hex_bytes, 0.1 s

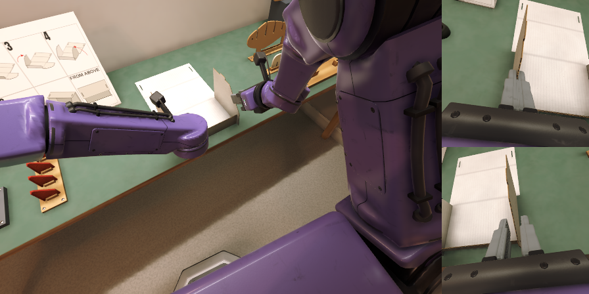R 55 459 490, -43 64 63, 83 0 56, 20. L -149 482 396, -40 64 65, 85 -1 53, 1. Camera 579, 0 83 55, 100 0 0

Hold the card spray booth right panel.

8017F9889800800800C9C800800800800800800FFF
